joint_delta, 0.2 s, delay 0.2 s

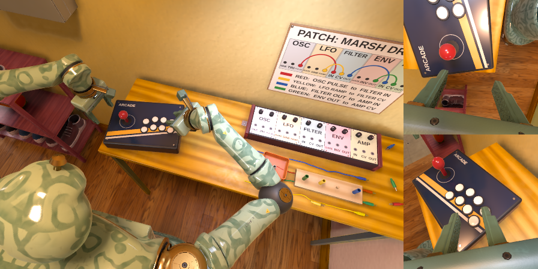R joints 80 42 -61 110 -115 73 -27, 540 -63 164, 26 68 -68, 93 -36 -1, 34. L joints 127 40 -104 104 -105 106 -76, 495 181 190, 0 -1 -100, -97 23 0, 70. Torso joints 241. Base. Camera 141 -281 897, 44 13 -89, 24 -97 -2

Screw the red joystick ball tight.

R500500500500500500500500 L533545504555508529499500 B500500500
